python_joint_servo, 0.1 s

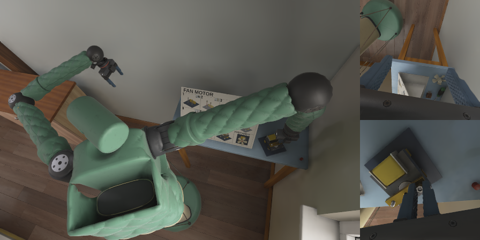R joints 23 129 -104 113 139 -17 144, 23 -857 94, 0 0 -100, -39 -92 0, 10. L joints 92 36 -80 117 104 -90 -43, 623 8 382, -12 -17 -98, 82 -58 0, 90. Torso joints 904. Base. Camera -311 -313 1296, 49 1 -87, -24 -96 -15
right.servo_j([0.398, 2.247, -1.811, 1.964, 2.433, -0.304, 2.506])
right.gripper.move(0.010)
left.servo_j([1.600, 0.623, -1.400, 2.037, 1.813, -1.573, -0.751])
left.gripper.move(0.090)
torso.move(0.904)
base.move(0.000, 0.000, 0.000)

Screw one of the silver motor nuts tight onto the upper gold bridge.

right.servo_j([0.376, 2.244, -1.806, 1.965, 2.479, -0.295, 2.579])
right.gripper.move(0.020)
left.servo_j([1.601, 0.624, -1.399, 2.039, 1.814, -1.573, -0.749])
